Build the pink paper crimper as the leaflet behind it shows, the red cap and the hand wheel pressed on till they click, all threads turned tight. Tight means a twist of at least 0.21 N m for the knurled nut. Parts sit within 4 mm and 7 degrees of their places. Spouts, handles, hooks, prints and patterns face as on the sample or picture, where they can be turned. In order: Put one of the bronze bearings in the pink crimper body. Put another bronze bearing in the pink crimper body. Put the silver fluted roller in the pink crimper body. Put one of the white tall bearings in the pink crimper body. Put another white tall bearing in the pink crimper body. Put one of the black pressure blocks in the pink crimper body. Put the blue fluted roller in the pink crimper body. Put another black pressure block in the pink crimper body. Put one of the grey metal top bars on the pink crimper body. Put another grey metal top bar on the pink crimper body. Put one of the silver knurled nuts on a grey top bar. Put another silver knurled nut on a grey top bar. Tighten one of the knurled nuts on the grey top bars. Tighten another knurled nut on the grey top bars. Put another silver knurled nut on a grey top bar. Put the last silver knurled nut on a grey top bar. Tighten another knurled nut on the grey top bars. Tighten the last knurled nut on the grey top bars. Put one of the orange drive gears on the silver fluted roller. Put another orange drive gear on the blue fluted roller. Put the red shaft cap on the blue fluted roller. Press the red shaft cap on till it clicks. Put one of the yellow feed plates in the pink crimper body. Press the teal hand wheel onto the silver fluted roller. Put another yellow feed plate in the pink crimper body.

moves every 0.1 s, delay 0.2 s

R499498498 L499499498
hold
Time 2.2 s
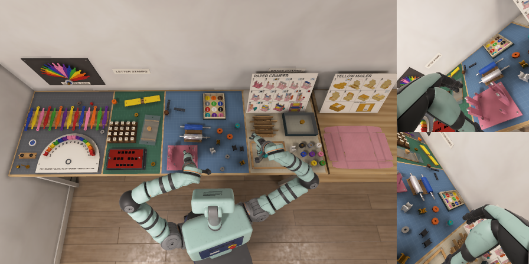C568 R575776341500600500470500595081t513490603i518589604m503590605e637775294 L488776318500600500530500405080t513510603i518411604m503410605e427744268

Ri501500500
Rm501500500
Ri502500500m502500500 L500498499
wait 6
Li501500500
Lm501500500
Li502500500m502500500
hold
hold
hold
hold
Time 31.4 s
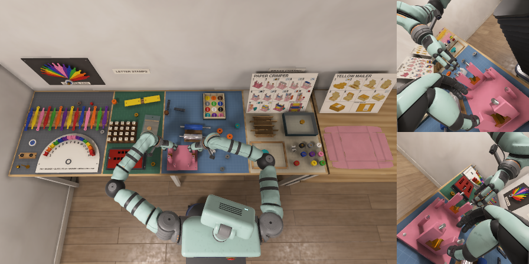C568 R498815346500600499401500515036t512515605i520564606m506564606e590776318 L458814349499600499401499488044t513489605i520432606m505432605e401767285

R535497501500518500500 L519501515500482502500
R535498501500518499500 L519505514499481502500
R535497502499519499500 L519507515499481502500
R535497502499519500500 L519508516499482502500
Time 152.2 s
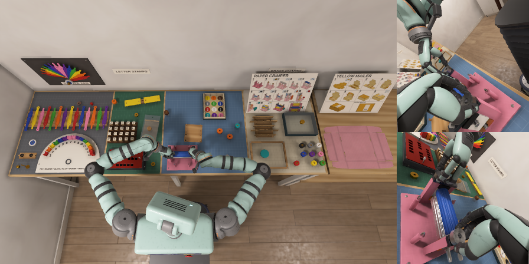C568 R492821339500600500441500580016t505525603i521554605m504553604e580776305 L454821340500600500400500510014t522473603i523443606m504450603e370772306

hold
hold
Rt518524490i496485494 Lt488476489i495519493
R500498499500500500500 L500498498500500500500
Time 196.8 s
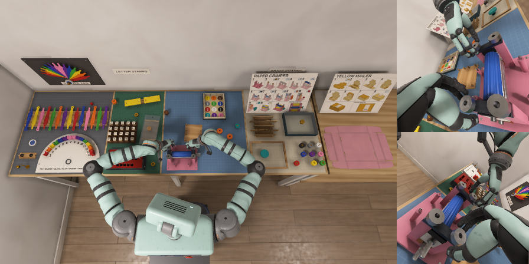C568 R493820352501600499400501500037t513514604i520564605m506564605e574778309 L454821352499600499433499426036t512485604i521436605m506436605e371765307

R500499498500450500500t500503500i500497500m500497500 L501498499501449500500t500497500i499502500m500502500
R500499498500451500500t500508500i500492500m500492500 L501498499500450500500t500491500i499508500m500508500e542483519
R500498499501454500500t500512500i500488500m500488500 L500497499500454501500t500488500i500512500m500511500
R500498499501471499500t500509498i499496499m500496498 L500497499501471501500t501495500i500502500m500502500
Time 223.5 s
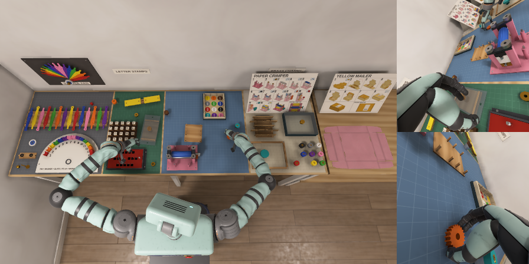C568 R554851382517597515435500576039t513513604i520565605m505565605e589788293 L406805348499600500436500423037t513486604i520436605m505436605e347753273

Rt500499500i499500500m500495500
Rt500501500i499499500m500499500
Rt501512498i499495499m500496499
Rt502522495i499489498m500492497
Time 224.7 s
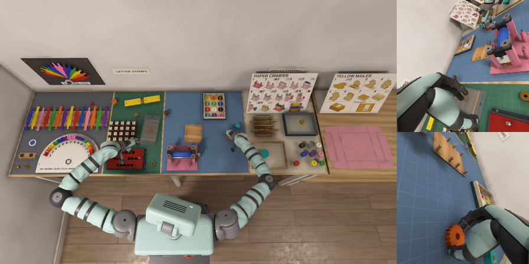C568 R554851382517597515435500576031t512516604i520560605m506559605e589788293 L406805348499600500436500423037t513486604i520436605m505436605e347753273

R500492498i499487497
R500483498t503525493m500489496e502489502
R500472499499501501500
R500464500496503503500
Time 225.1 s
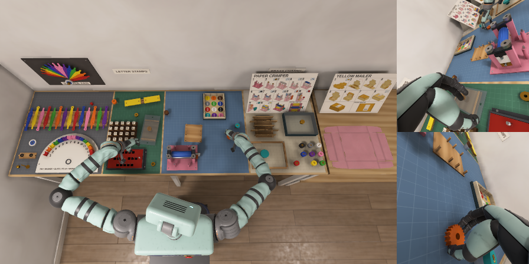C568 R554850382517597515435500576031t513517604i520561605m505559605e589788293 L406805348499600500436500423037t513486604i520436605m505436605e347753273

R501464500493506506500t503526492i498486496m499488496
R501468500490508508500
R499474499488509510500t503527492
R497480497489509511500i498485496
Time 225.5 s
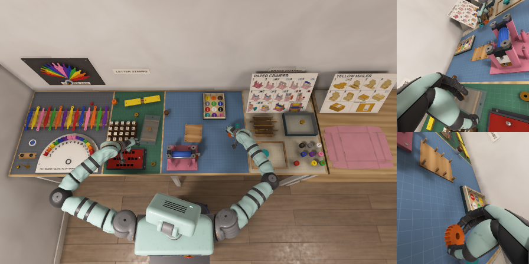C568 R554839382514598510438501579031t513517604i521561605m505559605e590780294 L406805348499600500436500423037t513486604i520436605m505436605e347753273

R494484494490508511500
R492488491491508512500
R489492488492508514500
R486496485493508514500
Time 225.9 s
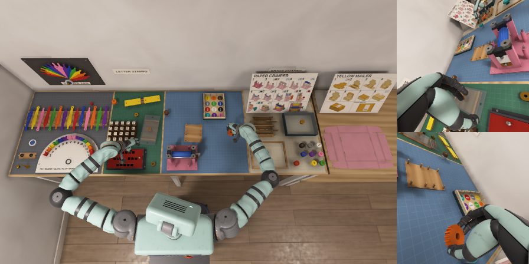C568 R552828381496600491450506586030t513517604i521560605m505559605e589776296 L406805348499600500436500423037t513486604i520436605m505436605e347753273

R485497484494508514500
R486497485494508514500
R486497485493508515500
R485497485493508515500
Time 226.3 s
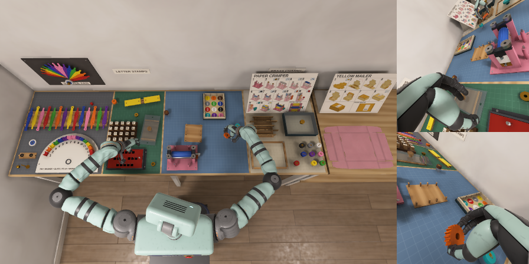C568 R546826375474595482460506591030t513517604i521560605m505559605e592776293 L406805348499600500436500423037t513486604i520436605m505436605e347753273

R485497484493508514500
R485497484494508514500
R485497485494508515500
R485498485493508515500
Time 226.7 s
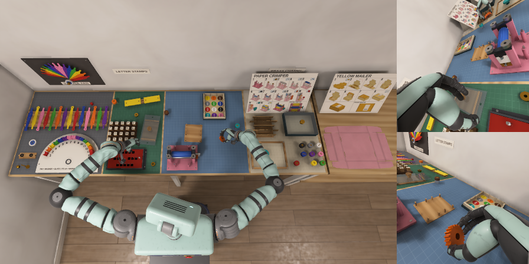C568 R538825368451584478470508595030t513517604i521560605m505559605e595777288 L406805348499600500436500423037t513486604i520436605m505436605e347753273

R485498484493508514500
R485497484494508514500
R485497484494508515500e505503491
R485498484493508515500
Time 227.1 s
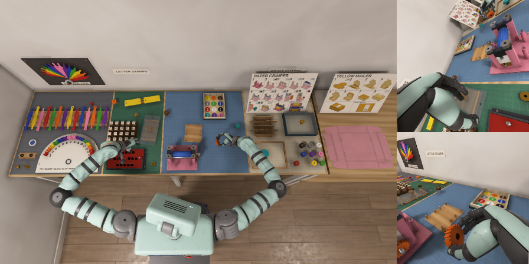C568 R531824362431569478481512597030t513517604i521560605m505559605e598779283 L406805348499600500436500423037t513486604i520436605m505436605e347753273

R485498484493508514500
R485498484494508514500
R484498484494508514500
R484498483493508515500
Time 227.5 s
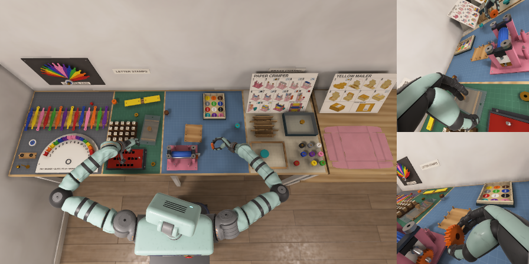C568 R524823355415550482490519598030t513517604i521560605m505559605e600780279 L406805348499600500436500423037t513486604i520436605m505436605e347753273

R484499483494507515500
R484503485494507513500
R487513489496505510500
R489522493498503506500
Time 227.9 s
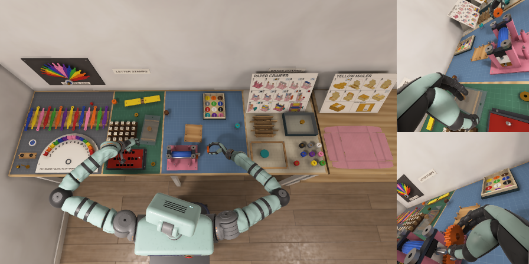C568 R516822349405528489497526596030t513517604i521560605m505559605e602785274 L406805348499600500436500423037t513486604i520436605m505436605e347753273

R490520496
R490513498
R493506499500500500500
hold
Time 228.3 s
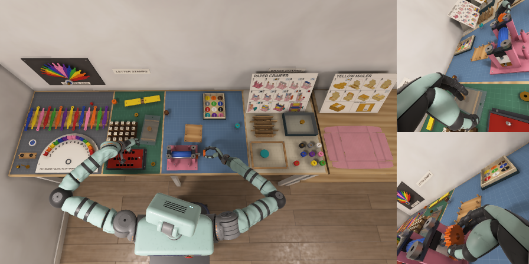C568 R511830346402518494499531595030t513517604i521560605m505559605e600795272 L406805348499600500436500423037t513486604i520436605m505436605e347753273

hold
hold
R499499499500500499500
R497500499500501497500
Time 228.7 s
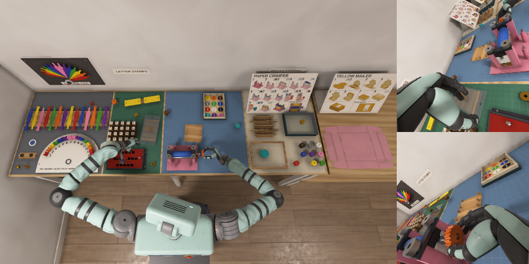C568 R509831346402518494499531595030t513517604i521560605m505559605e599796273 L406805348499600500436500423037t513486604i520436605m505436605e347753273

R496501499500501497500
R496500499500501498500
R495498499
R495498499t504528491i497485496m501489496
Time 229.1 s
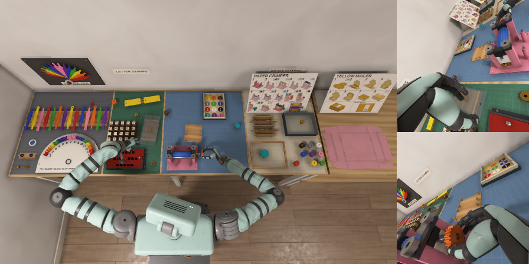C568 R508832346402521494501531595030t513517604i521560605m505559605e599793276 L406805348499600500436500423037t513486604i520436605m505436605e347753273

R495499499
R494498499
R494498499
R495498499
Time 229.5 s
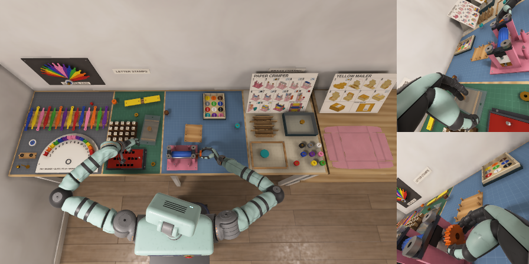C568 R505832346402521495502531595030t514517604i519561605m506559605e598791279 L406805348499600500436500423037t513486604i520436605m505436605e347753273

R495499498
R494498499
R494498499
R495498499
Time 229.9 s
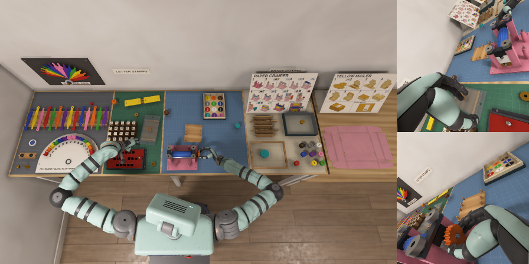C568 R503832346402521495502531595030t514517604i519561605m506559605e597789281 L406805348499600500436500423037t513486604i520436605m505436605e347753273

R495498499
R495499499
R496499499
hold
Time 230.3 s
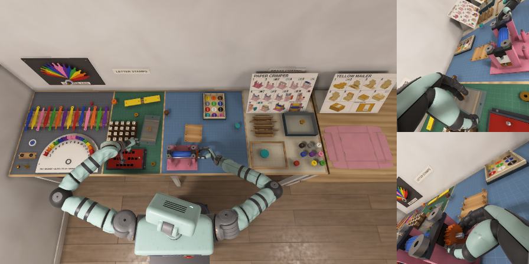C568 R500832346402521495502531595030t514517604i519561605m506559605e596788284 L406805348499600500436500423037t513486604i520436605m505436605e347753273

Rt501528491m499489496
R498498499
L500499499
hold
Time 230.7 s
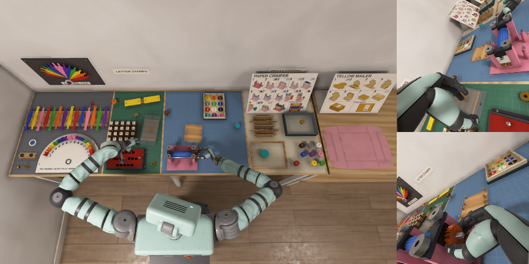C568 R500832346402521495502531595030t513517604i519561605m506559605e596788284 L407805348499600500436500423037t513486604i520436605m505436605e347753273

Rt501514497i499492498m500494498
R500499499t501500500i500499500m500499500
Rt500499500i500501500m500501500
R500498499t500499500i500502500m500502500
R501498499t500499500i500502500m500502500
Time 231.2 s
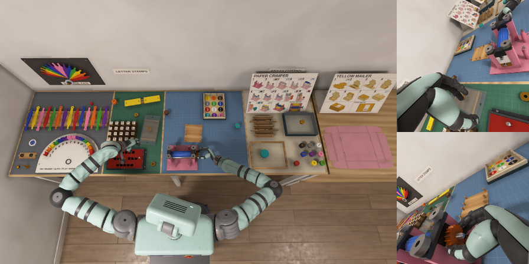C568 R500832346402521495502531595032t513516604i519561605m505559605e596788284 L407805348499600500436500423037t513486604i520436605m505436605e347753273

Rt500498500i500503500m500502500
R502499499t500493500i500507500m500508500
R503499499t500495500i500506500
R507498499i500503500
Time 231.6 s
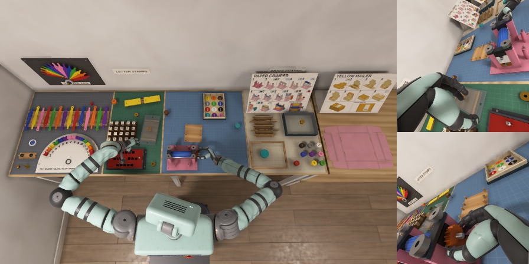C568 R500832346402521495502531595037t513514604i519564605m505562605e596788284 L406805348499600500436500423037t513486604i520436605m505436605e347753273

R513498499
R520497499
R526495499
R525489502501499498500t500506500i500495500m500495500
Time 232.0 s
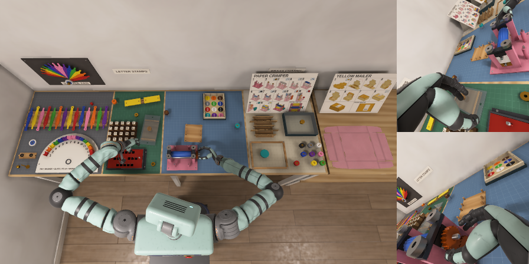C568 R504832346402522495502531595048t513509605i519569605m505569605e597789281 L406805348499600500436500423037t513486604i520436605m505436605e347753273

R518480508502498494500
R513479514503496490500t500506500i501495500m500495500
R514485520504495487500t500503500i500499500m500499500
R515491523505495484500t501511498i500495499m500495498e495475517
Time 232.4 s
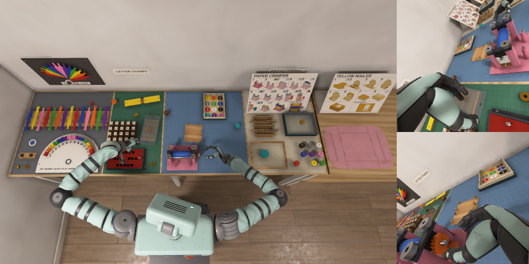C568 R514828347404526494502529596041t513513605i519565605m505566605e601787275 L407805348499600500436500423037t513486604i520436605m505436605e347753273

R516493523506495483500t500502500i500498500m500498500e493478517
R516493523506494483500t501511498i500494499m500494499e492484516
R516493522506494483500t499496501i500501501m500501501e492487515
R516493522506495483500e492490514
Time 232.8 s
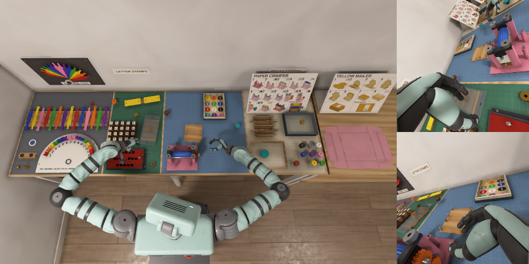C568 R521824357413548489500522597029t513520604i520561605m505562604e599776281 L406805348499600500436500423037t513486604i520436605m505436605e347753273

R515493523506495484500e490492516
R515493523506494484500t500497500i500501500
R515494522506494483500
R515494522506495483500
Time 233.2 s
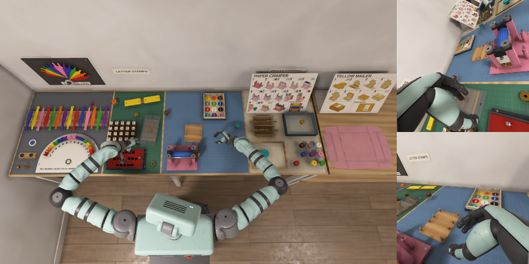C568 R528822368429569487496514599032t512517605i520562606m505562605e596771287 L407805348499600500436500423037t513486604i520436605m505436605e347753273

R515494522506495483500
R514494522506495483500
R514494522506495483500
R514494522506494484500
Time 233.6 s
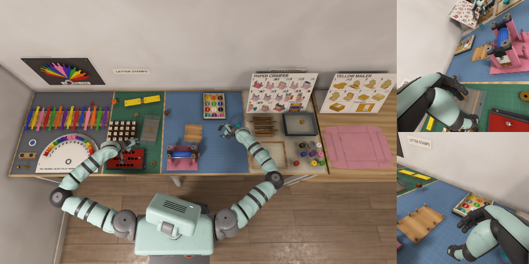C568 R536821378450586488489508599034t513516604i520562606m505562605e591769294 L406805348499600500436500423037t513486604i520436605m505436605e347753273

R515494522506494484500
R515494521506495483500
R515495521506495483500
R513495520505495485500
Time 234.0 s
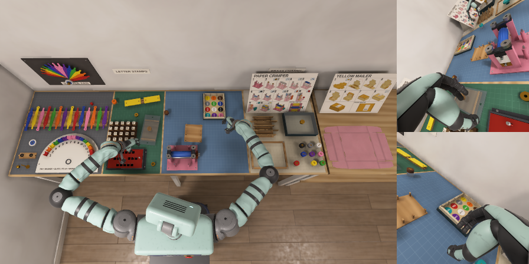C568 R543819389474596492482503598034t513516604i520562606m505562605e585768300 L406805348499600500436500423037t513486604i520436605m505436605e347753273

R510496516505496487500
R507497510504497491500
hold
hold
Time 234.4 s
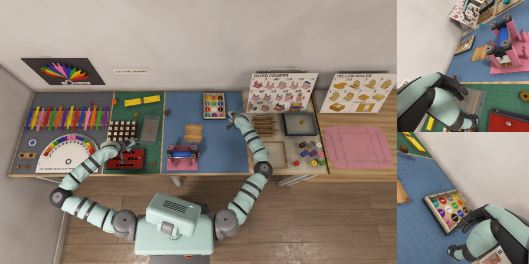C568 R549818397494600497475501597034t513516604i520562606m505562605e579767306 L406805348499600500436500423037t513486604i520436605m505436605e347753273

hold
B502503503
B507510513
B514521526
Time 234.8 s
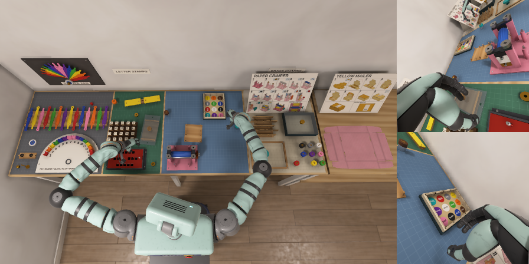C568 R551818399500600500474500596034t513516604i520562606m505562605e578767306 L406805348499600500436500423037t513486604i520436605m505436605e347753273

B520532538
B525541547
B529547555
B531551560
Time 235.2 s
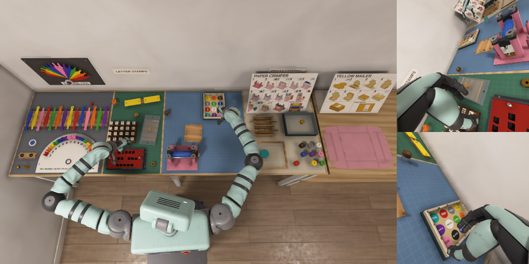C568 R530818409499600500467500594034t513516604i520562606m505562605e563767320 L390805348499600500442499419037t513486604i520436605m505436605e335753269

B530552561
B529550558
B527544552
B523537544
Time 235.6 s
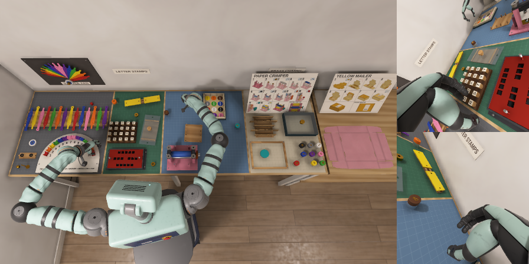C568 R473818430500600500450500587034t513516604i520562606m505562605e523767346 L346806344499600500457499410037t513486604i520436605m505436605e307753255

B517528534
B511517521
B505507509
B507505509
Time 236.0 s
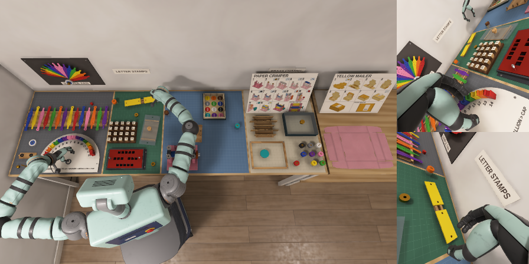C568 R426818437501600500439501579034t513516604i520562606m505562605e489767361 L312806334500600500470500405037t513486604i520436605m505436605e287753241

B517510520
B529518533
B538524544
B545530553
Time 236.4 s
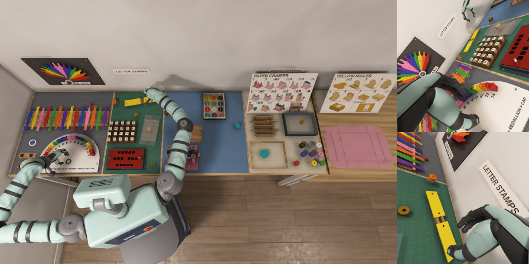C568 R416817438499600500435499576034t513516604i520562606m505562605e478767367 L307804331498600500474500403037t513486604i520436605m505436605e282753238

B549533558
B549533559
B546530556
B541527550
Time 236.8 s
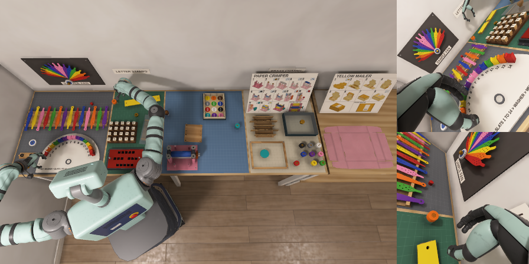C568 R363819448500600499424501565034t513516604i520562606m505562605e438767386 L272806325500600499490499400037t513486604i520436605m505436605e265754229

B534522541
B525516530
B513508516
hold
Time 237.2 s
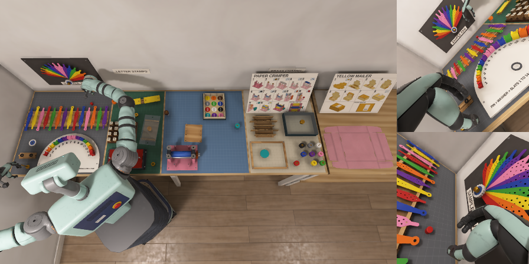C568 R314818448500600500415500553034t513516604i520562606m505562605e399767399 L244806312500600500506500400037t513486604i520436605m505436605e252753216

hold
hold
hold
hold
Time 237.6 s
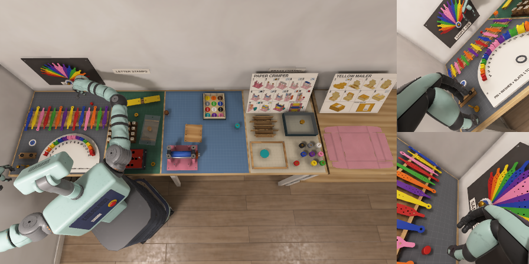C568 R307817447500600500414500550034t513516604i520562606m505562605e392767400 L240805309499600500508500400037t513486604i520436605m505436605e250753213

hold
hold
hold
hold
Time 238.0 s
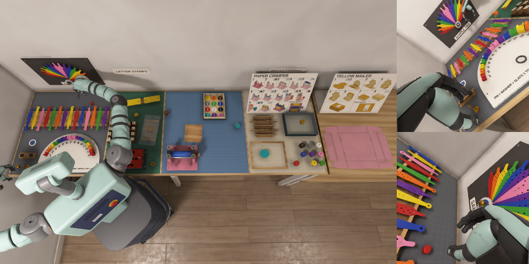C568 R306818447500600500414500550034t513516604i520562606m505562605e391767400 L239806310500600499508499400037t513486604i520436605m505436605e249753214

hold
R500506499
R500515499
R501526499500499500500
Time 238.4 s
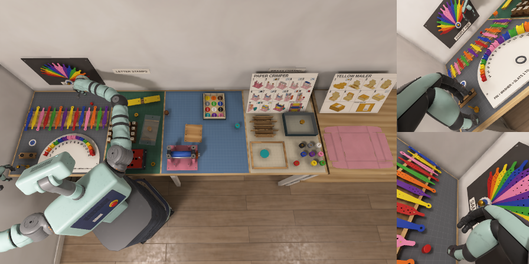C568 R307818447500600500414500550034t513516604i520562606m505562605e391767400 L240805310499600500508500400037t513486604i520436605m505436605e249753214

R501535499500498500500
R501540499
R501541499
R501538499
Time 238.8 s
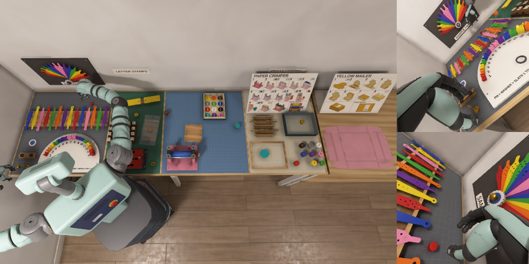C568 R306829447500600500413501549034t513516604i520562606m505562605e390773400 L239805310500600500508500400037t513486604i520436605m505436605e249753214

R501533499
R501524498
R501514499
R501506499
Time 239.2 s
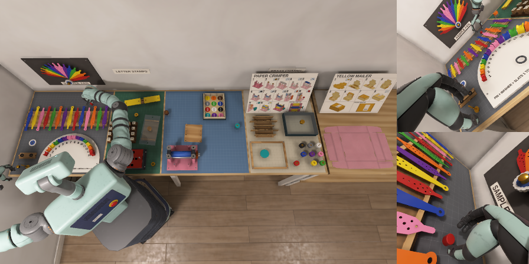C568 R306845447500600499413501549034t513516604i520562606m505562605e386783398 L239805310500600500508500400037t513486604i520436605m505436605e249753214

hold
hold
hold
R501498499501499501500t500505500i500494500m500495500
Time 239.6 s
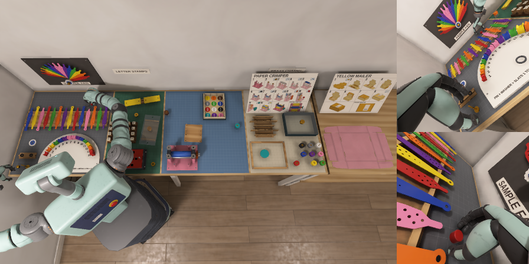C568 R306851447500600500413500549034t513516604i520562606m505562605e385786397 L239805310500600500508500400037t513486604i520436605m505436605e249753214

hold
Rt500505500i500494500m500495500
Rt500504500i500494500m500495500
Rt500504500i500494500m500495500
Rt500504500i500494500m500495500
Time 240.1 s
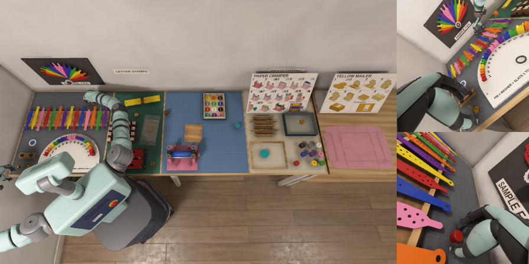C568 R306851447500600501412499548024t513521604i520557606m505558605e386786397 L239805310500600500508500400037t513486604i520436605m505436605e249753214

Rt500504500i500493500m500495500
Rt500499500i500499499m500495500
Rm500495500
Rm500495500
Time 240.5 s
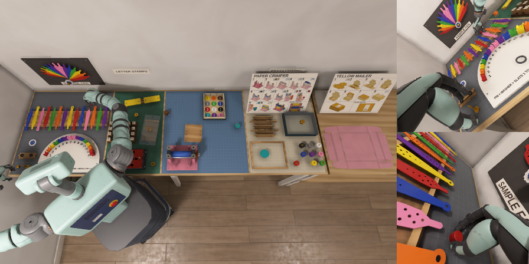C568 R306851447500600500412499548015t513524605i520551606m505552605e386786397 L239805310500600500508500400037t513486604i520436605m505436605e249753214

Rt500504499i500498499m500499499
Rt501510498i499495499m500499498
R500497498
R500491498m500497499
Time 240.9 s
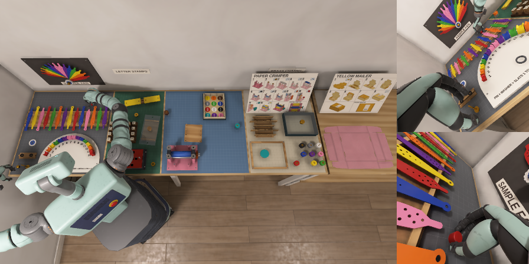C568 R306851447500600501412499548014t513522605i520550605m505547606e386786397 L239805310500600500508500400037t513486604i520436605m505436605e249753214

R501482499t501509498i499494499
R502471499498500500500t501510497i499494498m500496498e502483504
R502463499496501501500
R502461500491504502500i499494498
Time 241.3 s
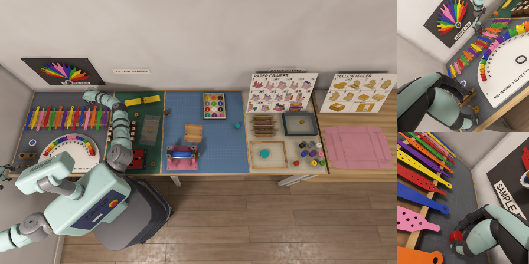C568 R306848447500600501412499548012t513524604i520550606m506548605e387784398 L239805310500600500508500400037t513486604i520436605m505436605e249753214

R502462499486505504500m499497499
R503469493484506505500
R504475487484506506500
R506481481485506507500
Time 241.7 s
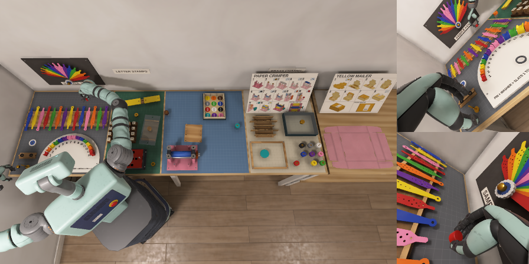C568 R306832447496599487415503552012t513525604i520550606m506548605e388776400 L239805310500600500508500400037t513486604i520436605m505436605e249753214

R507484475485506508500t501510497i499493497m500496498
R507486473484505509500t501512497i498492497m500495498
R507487472484505509500t501513497i498491497
R506488472485505509500
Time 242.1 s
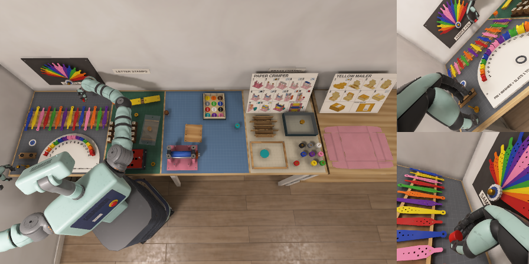C568 R307824440485594468419507558012t513525604i520550606m505548605e396774401 L239805310500600500508500400037t513486604i520436605m505436605e249753214

R506488472485505509500t501513496
R507488472484506509500e520497499
R507487472484506509500e520497498
R507487471485505509500
